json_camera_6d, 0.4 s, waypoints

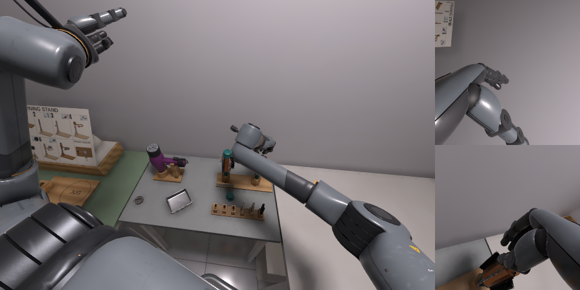R 194 31 714, 5 62 78, 84 -45 30, 13, tips 16 32 124, 25 62 124, 6 62 124, -13 40 66. L -261 -292 372, 42 -75 51, 83 10 -55, 96, tips 17 13 122, 29 -106 123, 6 -107 125, -13 -40 73. Base. Camera 758, 0 -71 -70
{"right": {"position": [0.194, 0.031, 0.714], "rotation": [-0.544, -0.638, 0.545, 0.837, -0.454, 0.304], "gripper": 0.013, "thumb": [0.016, 0.032, 0.124], "index": [0.025, 0.062, 0.124], "middle": [0.006, 0.062, 0.124], "ring": [-0.013, 0.040, 0.066]}, "left": {"position": [-0.261, -0.292, 0.372], "rotation": [-0.362, -0.655, -0.663, 0.830, 0.097, -0.550], "gripper": 0.096, "thumb": [0.017, 0.013, 0.122], "index": [0.029, -0.106, 0.123], "middle": [0.006, -0.107, 0.125], "ring": [-0.013, -0.040, 0.073]}, "base": [0.000, 0.000, 0.000]}

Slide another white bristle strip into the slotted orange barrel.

{"right": {"position": [0.197, 0.023, 0.703], "rotation": [-0.540, -0.648, 0.538, 0.841, -0.449, 0.303], "gripper": 0.017, "thumb": [0.017, 0.030, 0.124], "index": [0.025, 0.064, 0.124], "middle": [0.006, 0.063, 0.124], "ring": [-0.013, 0.040, 0.066]}, "left": {"position": [-0.261, -0.292, 0.372], "rotation": [-0.362, -0.655, -0.663, 0.830, 0.097, -0.550], "gripper": 0.096, "thumb": [0.017, 0.013, 0.122], "index": [0.029, -0.106, 0.124], "middle": [0.006, -0.107, 0.125], "ring": [-0.013, -0.040, 0.068]}, "base": [0.000, 0.000, 0.000]}
